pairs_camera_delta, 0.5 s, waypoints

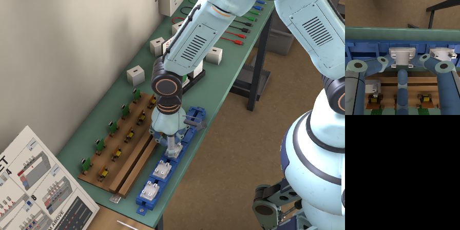R -7 81 1218, 2 68 73, -81 44 -40, 26, tips 0 -25 146, 20 13 146, -12 7 142. Base. Camera 1031, 0 -65 -76

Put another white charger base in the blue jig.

position x=+0 y=+1 z=+1 grip=+20 thumb thumb_x=+0 thumb_y=-10 thumb_z=+0 index index_x=+9 index_y=+4 index_z=+0 middle middle_x=-12 middle_y=+7 middle_z=+3
